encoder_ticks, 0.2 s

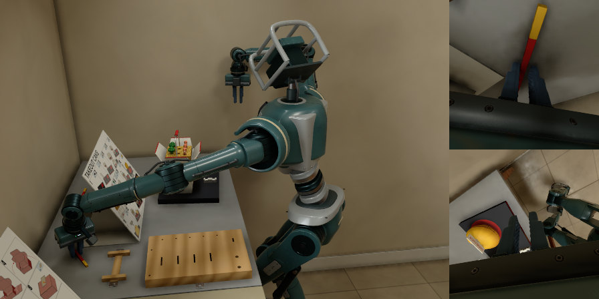R joints 153 53 -137 106 -56 91 -70, 396 -297 292, 0 1 -100, -95 -30 0, 16. L joints 82 63 -105 35 -57 64 122, 508 631 15, 30 -13 -95, 38 92 -1, 15. Torso joints 341. Base. Camera -480 1391 836, 45 -80 -38, -87 -48 -2
3793,2656,494,3254,1414,3081,1255,16,2976,2766,853,2447,1403,2772,3432,15,341,0,0,2048

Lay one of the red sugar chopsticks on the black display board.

3793,2655,495,3254,1414,3081,1254,16,2973,2766,855,2447,1406,2772,3425,11,341,0,0,2048
